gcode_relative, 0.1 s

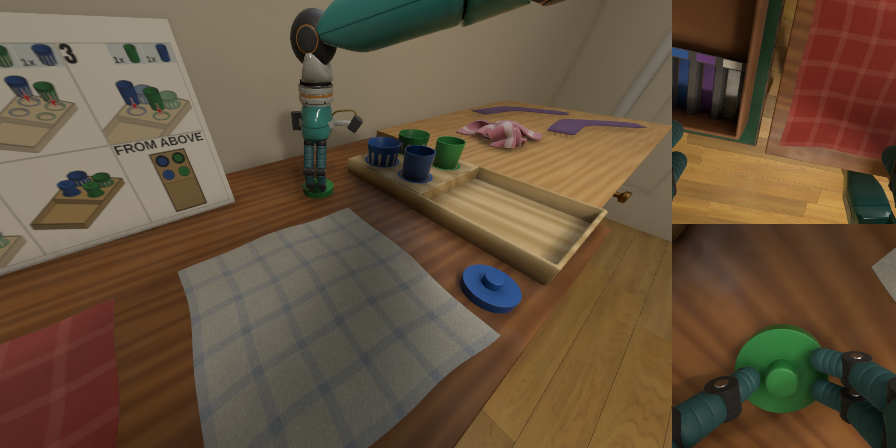R 513 -355 30, 1 1 -100, -64 76 0, 33, tips 0 -25 144, 12 25 146, -12 26 146. L 337 361 218, 0 0 -100, 0 -100 0, 126, tips 0 75 145, 12 -74 147, -12 -74 147. Base. Head -45 38. Camera 168 -61 261, 56 -56 -62, -71 -71 0

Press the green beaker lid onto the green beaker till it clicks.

T1 G91 G1 X0.0 Y0.0 Z0.0 A0.0 B0.0 C0.0 S26.2
T1 M100 (thumb) 0.0 4.5 -0.6
T1 M100 (index) 0.0 -4.2 -0.8
T1 M100 (middle) 0.0 -3.7 -0.8
